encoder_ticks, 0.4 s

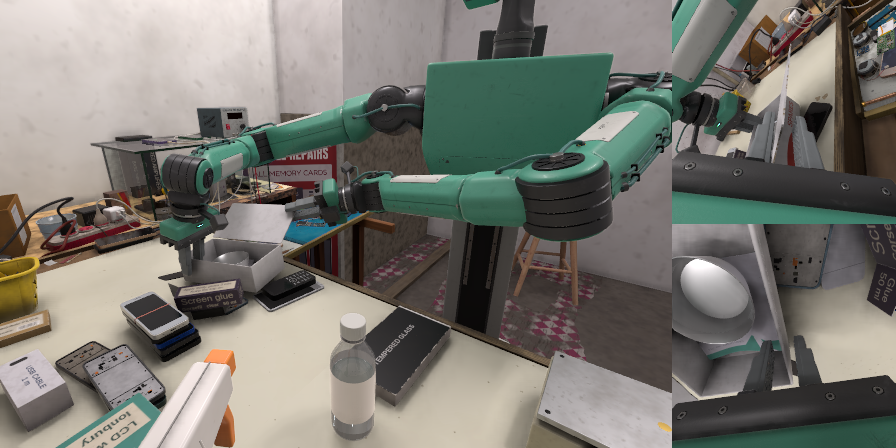R joints 10 76 -14 106 66 -96 108, 459 -581 44, -4 -19 -98, 100 -1 -4, 22. L joints 76 -23 -109 98 -6 -50 -147, 278 -431 129, 26 -94 -24, -55 6 -83, 20. Torso joints 533. Camera 934 -33 376, -86 -38 -35, -40 92 -2
2165,2914,1891,3249,2799,955,3282,22,2908,1782,813,3167,1981,1484,372,20,533

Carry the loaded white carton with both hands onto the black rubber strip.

2165,2913,1891,3248,2798,955,3281,0,2909,1782,813,3168,1983,1485,373,0,533
